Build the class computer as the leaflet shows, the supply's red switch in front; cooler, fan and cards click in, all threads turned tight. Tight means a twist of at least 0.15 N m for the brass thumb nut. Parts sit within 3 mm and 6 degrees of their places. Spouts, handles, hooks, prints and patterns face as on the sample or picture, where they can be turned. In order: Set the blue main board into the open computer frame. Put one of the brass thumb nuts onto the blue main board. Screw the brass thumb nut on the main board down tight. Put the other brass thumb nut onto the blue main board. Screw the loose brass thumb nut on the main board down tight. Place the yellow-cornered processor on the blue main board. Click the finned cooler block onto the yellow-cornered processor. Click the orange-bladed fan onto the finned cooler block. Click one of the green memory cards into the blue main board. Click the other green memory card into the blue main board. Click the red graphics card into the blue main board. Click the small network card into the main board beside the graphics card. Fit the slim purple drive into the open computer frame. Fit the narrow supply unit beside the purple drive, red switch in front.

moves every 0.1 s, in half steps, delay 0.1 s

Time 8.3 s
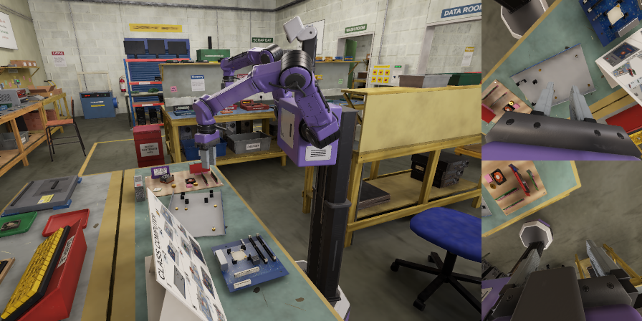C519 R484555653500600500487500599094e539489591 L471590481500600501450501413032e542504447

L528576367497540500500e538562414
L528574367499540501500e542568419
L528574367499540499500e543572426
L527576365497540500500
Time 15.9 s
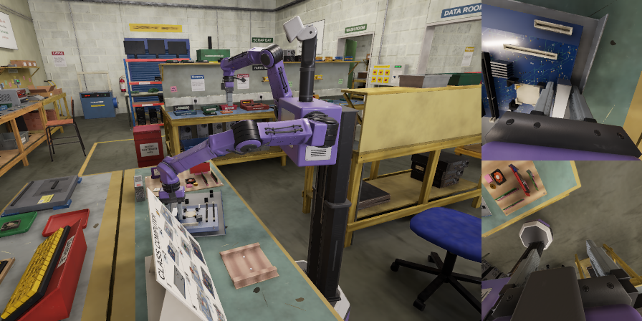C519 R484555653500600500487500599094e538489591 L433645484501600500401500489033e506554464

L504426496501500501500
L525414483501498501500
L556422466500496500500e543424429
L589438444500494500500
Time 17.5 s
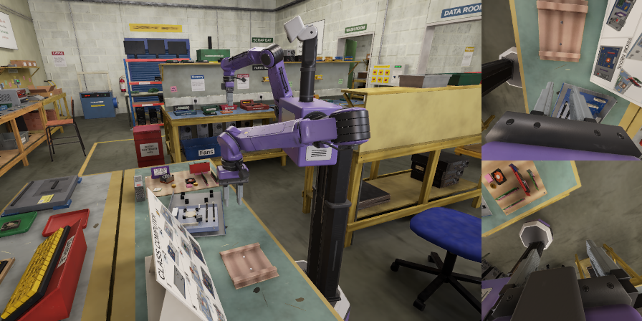C519 R484554653500600500487500599094e538489591 L495608446499600501403499475033e572539414

L555484469e550692501
L575476451499496499500e564664520
L591476440497492500500e581608530
L584486443e578556527
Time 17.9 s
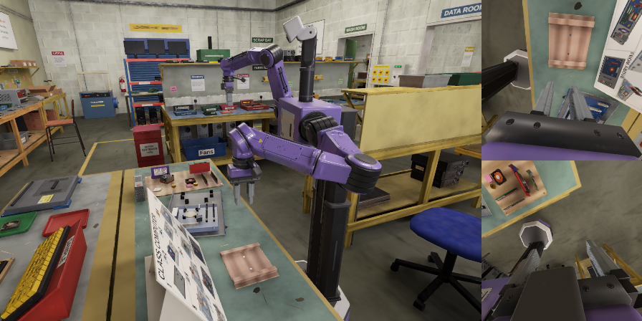C519 R483555653500600500487500599094e539489591 L505605441499600502403500474033e582571413

L561504461497494497500e558524520
L532522479e538508512
L510530491e519502507
L502524496
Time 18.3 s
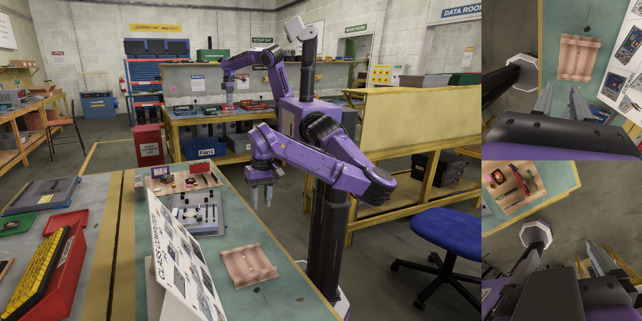C519 R484555653500600500487500599094e539489591 L517604433499600501404499471033e594580417

hold
hold
L501500501
hold
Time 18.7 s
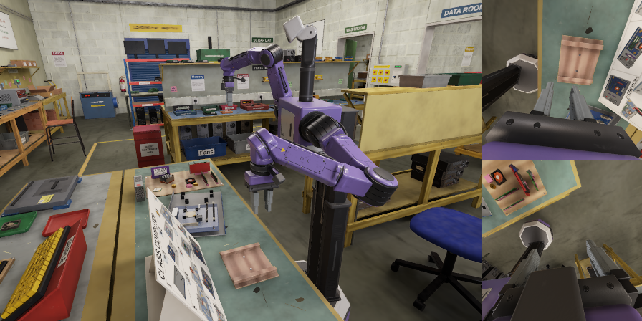C519 R484555653500600500487500599094e539489591 L517607433500600500404500471033e595580418

B500500501
B500500509
B500500522
R500500497 L501500499 B500500536
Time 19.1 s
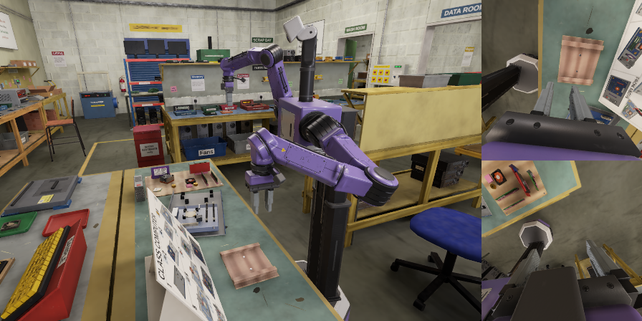C519 R483555653500600500486500599094e538489590 L518607432500600500405500470033e596580418

L503500497 B500500548
R499498496 B500500559
L503500497 B500500567
B500500571
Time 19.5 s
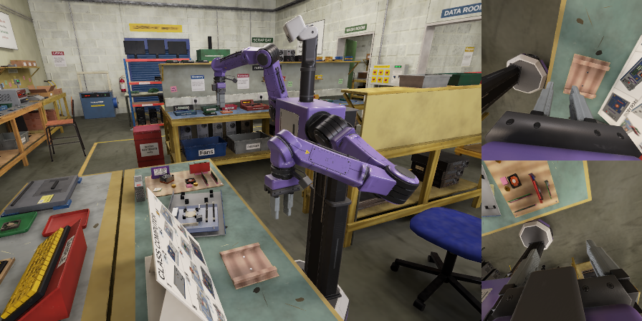C519 R469555637500600500473500596094e533489583 L534607424500600500410500457033e614580421

R500500500 B500500574
B500500575
B500500572
B500500567
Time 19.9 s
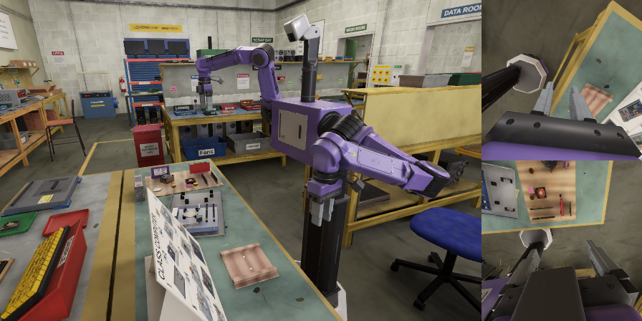C519 R452555609500600500452500588094e526489571 L563607416500600500421500438033e641580430

B500500559
B500500550
B500500538
R500500503 L497500503 B500500525
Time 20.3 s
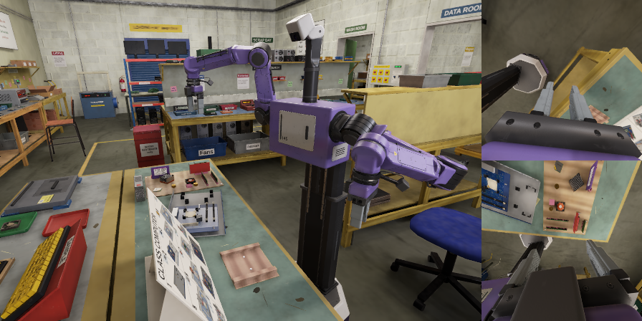C519 R443555584500600500437500578094e523489560 L588607414500600500434500425033e662580442

B500500511
R500500506 L496500501
hold
hold
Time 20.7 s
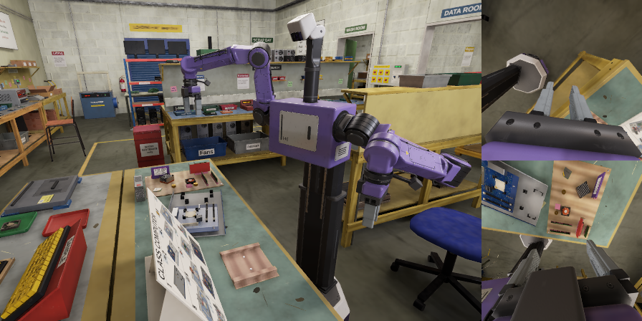C519 R442554577500600500434500575094e522489557 L594607414500600500438500422033e666580446

hold
R501500499
hold
hold
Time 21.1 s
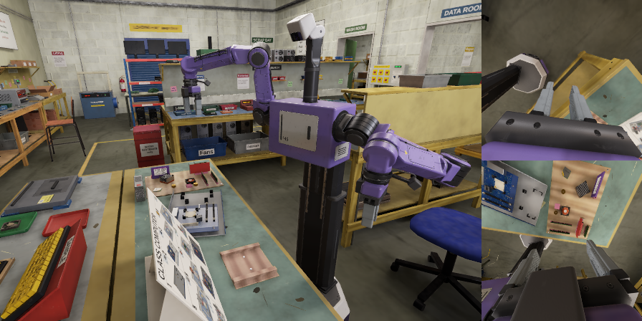C519 R442555578500600500434500575094e522489557 L593607414500600500438500422033e666580446

hold
R500492500500500500460
R500488500500502500460
R500502497500504500460
R499528496500506500470
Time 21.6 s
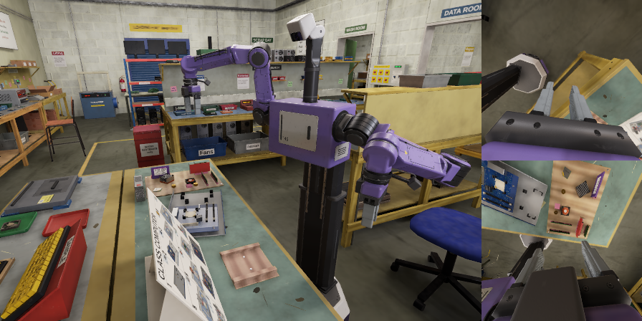C519 R442554578500600500434500575060e523489557 L593607414500600500437500422033e666580446

R498570491500508500500
R496604487500512500500e476514473
R497634484500514500500e464522466
R497648481500518500500e452526465
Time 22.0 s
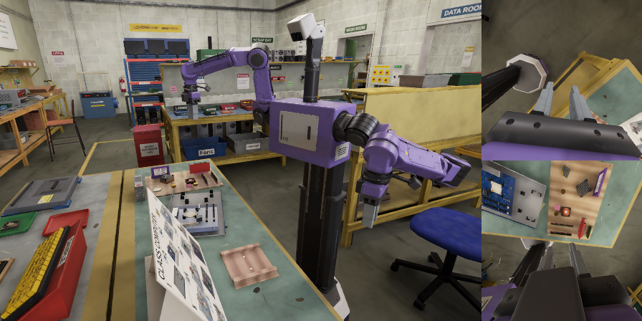C519 R442564577500600500438500578030e520490555 L593607414500600500437500422033e666580446

R500656482500518500500e441530470
R500658482500518500500e432534472
R498660483500518500500e423542478
R498660483500520503500e417550483
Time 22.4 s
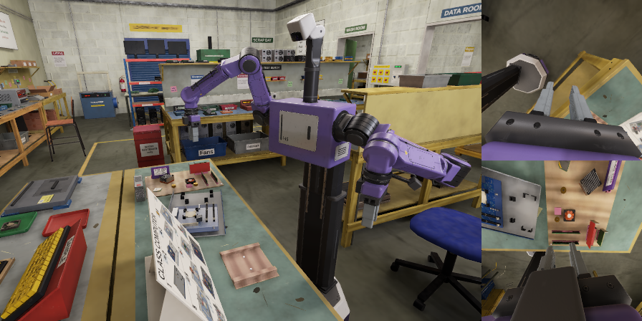C519 R441592573501600500447500585030e510495549 L593607414500600500437500422033e666580446

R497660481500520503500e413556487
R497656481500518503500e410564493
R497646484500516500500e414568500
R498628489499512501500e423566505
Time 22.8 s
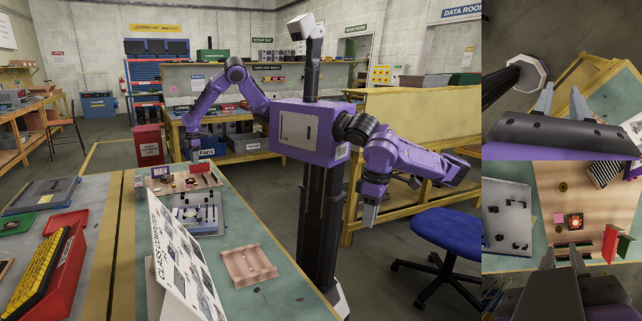C519 R441621570500600500457500590030e494505546 L593607414500600500437500422033e666580446

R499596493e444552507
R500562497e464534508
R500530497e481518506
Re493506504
